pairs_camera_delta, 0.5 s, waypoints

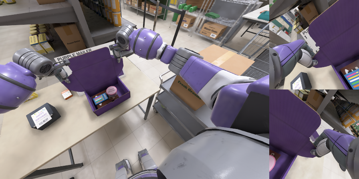R -115 -203 624, 0 59 81, -57 -66 48, 0, tips 15 38 124, 21 52 125, 4 53 124, -12 52 122. L -383 -52 515, 0 59 80, 57 66 -49, 0, tips 15 -38 124, 21 -51 125, 4 -51 125, -12 -50 122. Base. Camera 1409, 0 -59 -81

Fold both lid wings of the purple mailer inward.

R: position x=+2 y=+3 z=-2 rotation rx=-1.4 ry=+4.3 rz=+4.4 thumb thumb_x=+2 thumb_y=+19 thumb_z=-8 index index_x=-1 index_y=-12 index_z=-5 middle middle_x=+0 middle_y=-4 middle_z=-2 ring ring_x=+0 ring_y=-4 ring_z=-1 | L: position x=+3 y=+2 z=-2 rotation rx=-1.0 ry=-3.1 rz=-5.7 thumb thumb_x=+2 thumb_y=-19 thumb_z=-8 index index_x=-1 index_y=+10 index_z=-4 middle middle_x=+1 middle_y=+6 middle_z=-3 ring ring_x=+1 ring_y=+5 ring_z=-2
